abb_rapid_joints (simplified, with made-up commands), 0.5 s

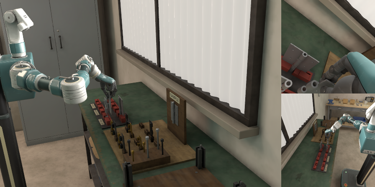R joints 85 55 -80 132 53 -90 78, 476 -127 958, 3 -2 -100, 100 -7 3, 0, tips 15 39 124, 25 51 126, 6 53 125, -10 43 56, -22 42 51. Torso joints 630. Base. Camera 187 -1647 1490, 28 90 -33, 95 -31 -6
MoveAbsJ [85.1,55.1,-80.1,132.0,53.4,-90.0,78.0], v10, fine, tool0;
g_MoveTo 0.0;
Set_thumb [15.1,38.8,124.4];
Set_index [24.8,51.0,125.8];
Set_middle [6.0,52.8,124.9];
Set_ring [-9.9,43.0,55.8];
Set_little [-21.8,41.7,51.1];
Set_torso [630.3];
Set_base [0.0,0.0,0.0];

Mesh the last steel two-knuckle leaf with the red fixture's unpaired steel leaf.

MoveAbsJ [81.8,53.0,-82.2,133.6,48.8,-90.5,81.9], v80, fine, tool0;
Set_thumb [17.1,54.8,118.4];
Set_index [20.8,41.0,121.8];
Set_middle [5.6,47.9,122.5];
Set_ring [-10.0,43.2,55.6];
Set_little [-21.3,41.3,51.1];
Set_base [-0.1,-0.1,0.0];
